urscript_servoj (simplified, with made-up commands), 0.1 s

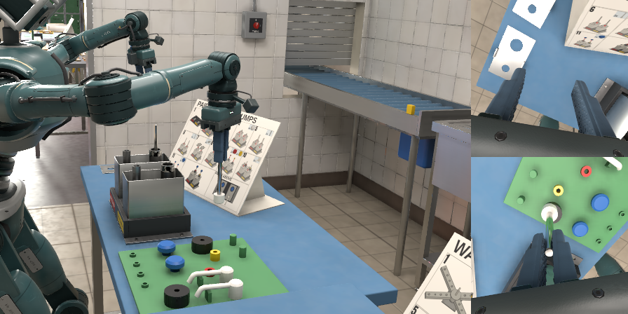R joints 101 44 -90 84 -83 98 -102, 521 -253 259, 0 0 -100, -61 -80 0, 9. L joints 129 84 -104 115 -83 105 -124, 369 410 317, 15 6 -99, 42 -91 1, 53. Torso joints 425. Base. Camera 318 -1485 623, 18 94 -28, 98 -18 4
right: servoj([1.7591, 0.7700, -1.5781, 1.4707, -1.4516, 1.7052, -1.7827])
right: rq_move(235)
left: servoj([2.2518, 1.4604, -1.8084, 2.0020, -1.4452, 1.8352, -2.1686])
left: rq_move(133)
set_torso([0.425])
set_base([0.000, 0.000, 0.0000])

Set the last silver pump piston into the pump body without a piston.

right: servoj([1.7925, 0.7200, -1.5426, 1.5556, -1.4009, 1.7487, -1.7072])
right: rq_move(255)
set_base([0.000, 0.000, 0.0002])
